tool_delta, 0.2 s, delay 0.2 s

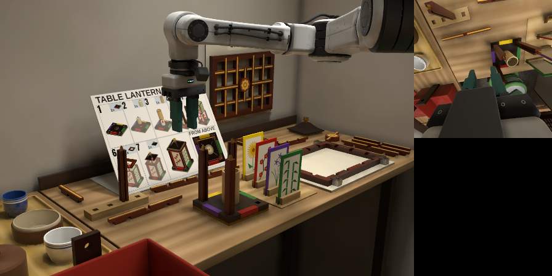R -53 273 1062, 1 100 0, 76 0 66, 34. Base. Camera 511, 0 28 96, 100 0 0

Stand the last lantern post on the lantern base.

R594443510501501499504
